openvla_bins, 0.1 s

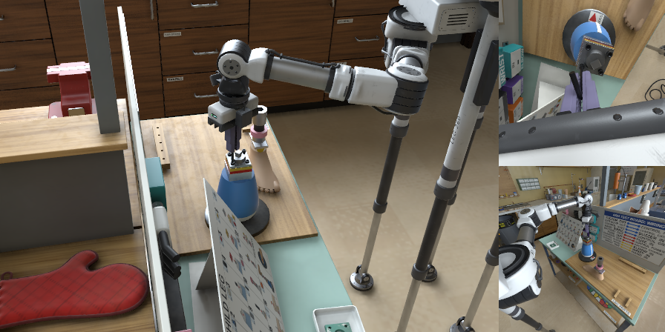R -38 -48 1362, -3 78 63, 73 -41 55, 4. Base. Camera 1865, 3 -79 -62

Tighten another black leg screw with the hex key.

128 128 128 128 128 128 0 128 128 128
